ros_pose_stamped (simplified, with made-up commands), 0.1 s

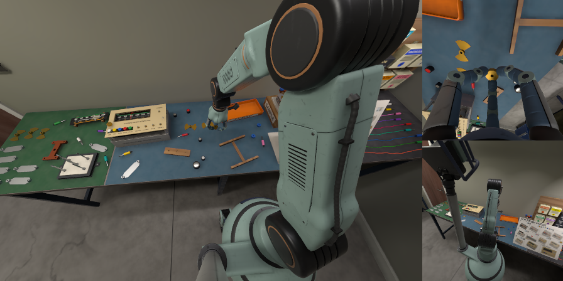R 449 143 129, 5 6 -100, -98 19 -4, 18, tips 0 -18 146, 14 8 146, -15 8 146. Base. Head -5 60. Camera 35 204 713, 50 -4 -87, -9 -100 0
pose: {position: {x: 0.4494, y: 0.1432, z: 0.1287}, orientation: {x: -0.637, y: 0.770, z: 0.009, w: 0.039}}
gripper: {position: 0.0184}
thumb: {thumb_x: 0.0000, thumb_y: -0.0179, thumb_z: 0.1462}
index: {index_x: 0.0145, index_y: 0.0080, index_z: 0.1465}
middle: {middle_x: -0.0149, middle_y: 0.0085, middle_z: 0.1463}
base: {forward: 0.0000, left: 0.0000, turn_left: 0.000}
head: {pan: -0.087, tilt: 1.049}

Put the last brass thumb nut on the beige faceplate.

pose: {position: {x: 0.4496, y: 0.1435, z: 0.1290}, orientation: {x: -0.637, y: 0.770, z: 0.009, w: 0.039}}
gripper: {position: 0.0030}
thumb: {thumb_x: -0.0010, thumb_y: -0.0088, thumb_z: 0.1420}
index: {index_x: 0.0052, index_y: 0.0049, index_z: 0.1424}
middle: {middle_x: -0.0018, middle_y: -0.0018, middle_z: 0.1383}
base: {forward: -0.0043, left: 0.0232, turn_left: 0.001}
head: {pan: -0.090, tilt: 1.046}
